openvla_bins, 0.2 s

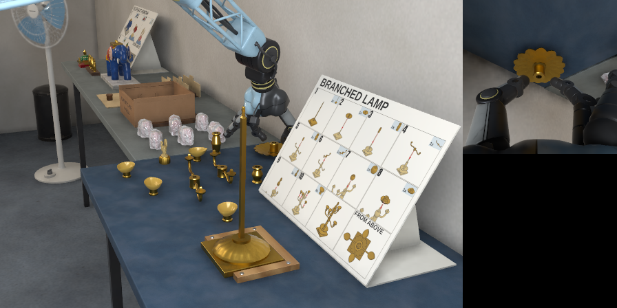R 115 -49 1517, 19 70 69, -90 -16 41, 40, tips 0 -33 176, 30 125 157, 0 31 178, -30 125 157. Base. Camera 522, 1 -94 -34

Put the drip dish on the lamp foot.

128 137 131 128 128 128 35 128 133 128 128 128 128 128 122 128 128 128 128 128 128 128
